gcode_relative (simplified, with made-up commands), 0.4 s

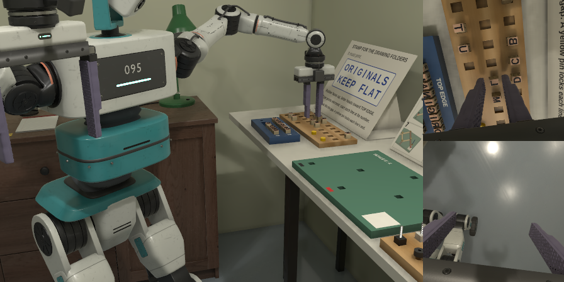R 417 -344 287, 0 0 -100, 0 -100 0, 128. L 198 707 54, 0 0 -100, 55 83 0, 30. Base. Camera 1031 -629 500, -67 67 -33, 71 70 -3

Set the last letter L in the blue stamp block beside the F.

T2 G91 G1 X0.3 Y0.4 Z-8.3
